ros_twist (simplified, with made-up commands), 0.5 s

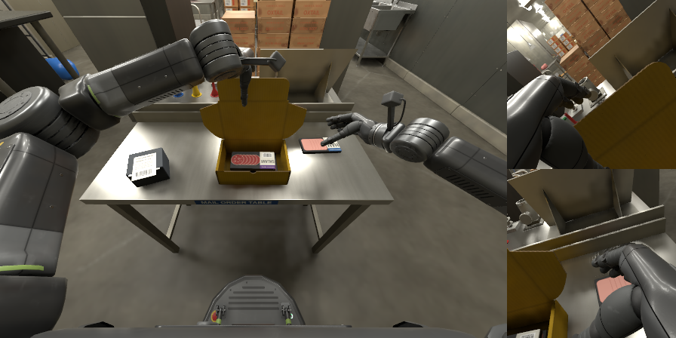R 534 -238 194, 34 72 -60, 91 -41 3, 96, tips 15 -12 123, 21 106 124, 4 106 125, -12 107 122, -27 102 103. L 607 15 307, 45 -7 -89, -88 15 -45, 96, tips 15 12 123, 21 -106 124, 4 -106 125, -13 -107 122, -28 -104 102. Base. Head 0 47. Camera 96 -2 528, 65 0 -76, 0 -100 0

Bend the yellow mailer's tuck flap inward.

right_twist: {linear: {x: 0.068, y: 0.010, z: -0.003}, angular: {x: 0.65, y: -0.16, z: -0.27}}
right_gripper: {position: 0.096}
right_thumb: {thumb_x: 0.000, thumb_y: 0.000, thumb_z: 0.000}
right_index: {index_x: 0.000, index_y: 0.000, index_z: 0.000}
right_middle: {middle_x: 0.000, middle_y: 0.000, middle_z: 0.000}
right_ring: {ring_x: 0.000, ring_y: 0.000, ring_z: 0.000}
right_little: {little_x: 0.000, little_y: 0.000, little_z: 0.000}
left_twist: {linear: {x: 0.026, y: -0.034, z: -0.049}, angular: {x: 0.00, y: -0.01, z: -0.01}}
left_gripper: {position: 0.095}
left_thumb: {thumb_x: 0.000, thumb_y: 0.000, thumb_z: 0.000}
left_index: {index_x: 0.000, index_y: 0.000, index_z: 0.000}
left_middle: {middle_x: 0.000, middle_y: 0.000, middle_z: 0.000}
left_ring: {ring_x: 0.000, ring_y: 0.000, ring_z: 0.000}
left_little: {little_x: 0.000, little_y: 0.000, little_z: 0.000}
cmd_vel: {linear: {x: 0.000, y: 0.000}, angular: {z: 0.000}}
head: {pan: 0.00, tilt: 0.00}
